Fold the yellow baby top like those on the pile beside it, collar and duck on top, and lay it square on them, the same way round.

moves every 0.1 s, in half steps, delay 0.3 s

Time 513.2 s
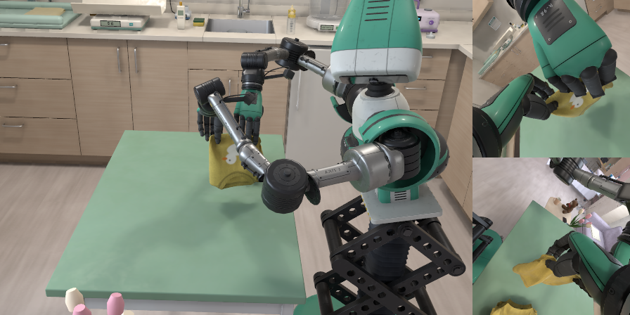C527 R516659590501600507488507401001t515542623i521559626m504558625r487552622l472553609e549623685 L489659590500600508500508400002t519457622i522439626m503442625r488447622l473446609e529644498

R497526506506502501500 L497526506506500499500
R498522502 L498524500
R500518498504500499500 L500520498504500501500
R499516496 L501514496504500501500
R501512494504500499500 L501510494504500499500
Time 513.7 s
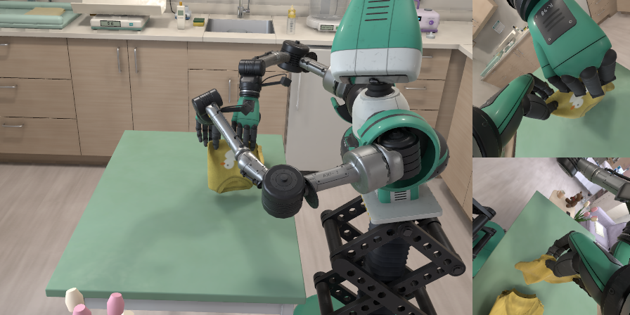C527 R515667595500599513488513402001t515542623i521559626m504558625r487552622l472553609e551626688 L487667595501599513500513401002t519457622i522439626m503442625r488447622l473446609e530650501

R501510492504500501500 L501512492504500499500
R501510490506500501500 L501512490506500501500
R500512486506500501500 L500512486506500501500e512508482
R502514482506500501500 L500514484506500499500e511508480
R501516480508500501500 L502516482508500499500
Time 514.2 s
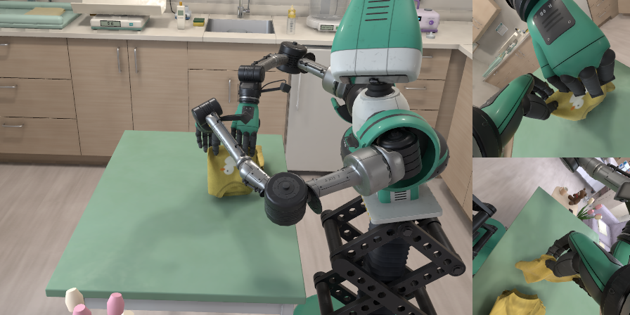C527 R515671593501599517488517402001t515542623i521559626m504557625r487552622l472553609e548626685 L487671593500598517500517402002t519457622i522439626m503442625r488447622l473446609e531653498

R501518478508500499500 L501520478508500499500
R500516474508500501500e478490469 L500516474508500501500r500501500
R502516471508500501500e477488465 L500516472508500501500
R502516467508500501500e477490465 L502518469510500499500
R501520465508500501500 L501520465510500499500
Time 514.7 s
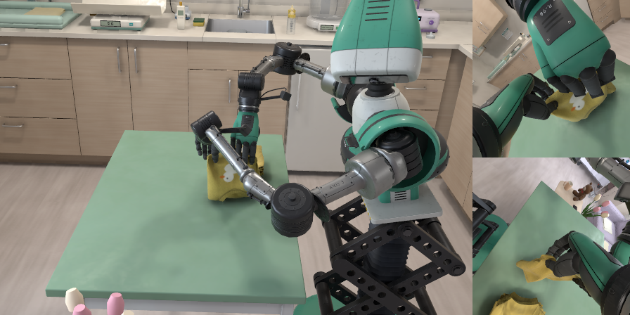C527 R514675589501597523488523403001t515542623i521559626m504557625r487552622l472553609e544626681 L487675589500597523500523403002t519457622i522439626m503442625r488447622l473446609e534656493

R501522464508500501500 L501522464508500499500m501509496
R503522461508500501500 L501522462510500501500
R502524459510500499500 L501524462510500501500
R502524459510500501500 L500526460510500499500i498521492
R500526460508500501500r501499500 L501528462508502499500
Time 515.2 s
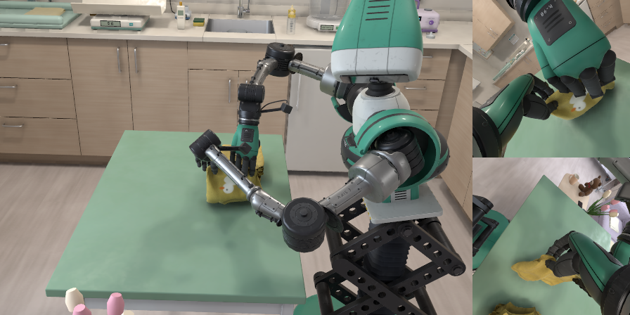C527 R514681579501595532488531406001t515542623i521559626m504557625r487552622l472553609e536624668 L487681579500595532500532405002t519457622i522439626m503442625r488448622l473446609e542662484

R501528462508500501500 L499530462508502501500
R501530464508500501500 L499532464508500501500
R501532465508500501500e487502451 L501532465510500499500
R502534467508500501500e489502453 L502534467508500499500
R502534469506500501500 L500534472508500499500
